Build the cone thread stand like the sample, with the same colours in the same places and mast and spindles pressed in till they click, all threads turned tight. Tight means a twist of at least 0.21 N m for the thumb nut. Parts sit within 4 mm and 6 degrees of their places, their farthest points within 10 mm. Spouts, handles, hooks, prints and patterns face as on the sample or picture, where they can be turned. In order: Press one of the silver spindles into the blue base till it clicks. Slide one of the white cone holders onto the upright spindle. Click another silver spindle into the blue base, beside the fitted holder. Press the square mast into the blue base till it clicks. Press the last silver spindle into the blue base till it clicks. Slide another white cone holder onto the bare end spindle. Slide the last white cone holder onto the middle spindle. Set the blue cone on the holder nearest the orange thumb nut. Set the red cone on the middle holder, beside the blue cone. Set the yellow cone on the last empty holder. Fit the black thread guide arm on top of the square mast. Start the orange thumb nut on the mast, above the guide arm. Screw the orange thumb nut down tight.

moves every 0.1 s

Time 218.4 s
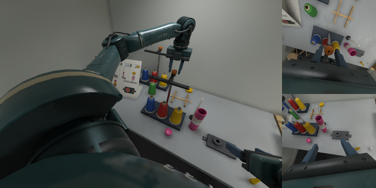C542 R583592287514570570598500479075e600586185 L545577380500600499595500468039e476536356 E554542

L500500500500445500500
L500500500500445500500
L500500500500445500500e501498500
L500500500500445500500
L500500500500444500500
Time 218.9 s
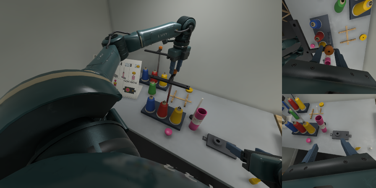C542 R583592287515570569598500479075e600586185 L545576380500600499576501565039e476535356 E554542

L500500500500445500500
L500500500500444500500
L500500500500448500500
L500500500500467500500
hold
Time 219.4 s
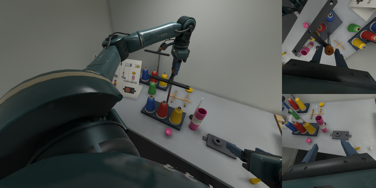C542 R583592287514570570598500479075e600586185 L545576380500600499497501600039e476536356 E554542

hold
hold
L500500500500523500461
L500500500500546500500e500496500
L500500500500554500500
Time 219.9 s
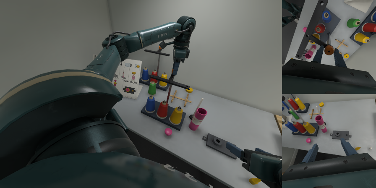C542 R583592287514570570598500479075e600586185 L545576380500600499528501596030e476536356 E554542

L500500500500556500500
L500500500500555500500
L500500500500556500500
L500500500500556500500
L500500500500555500500
